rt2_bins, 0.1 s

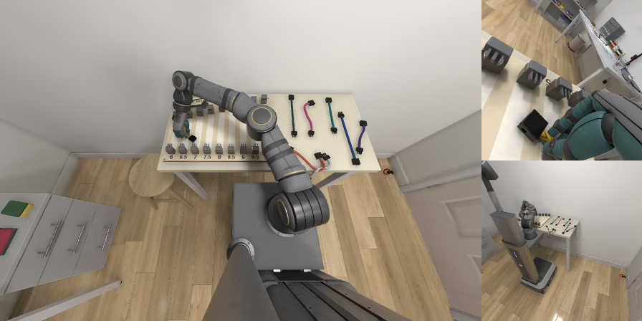R 383 395 828, 0 0 -100, -87 49 0, 5, tips 13 27 106, 18 44 106, 2 44 106. Base. Head 0 66. Camera 0 160 1415, 41 0 -91, 0 -100 0

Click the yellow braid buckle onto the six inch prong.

0 132 123 136 129 128 133 255 128 128 128 128 128 128 128 128 128 128 128 128 128 128
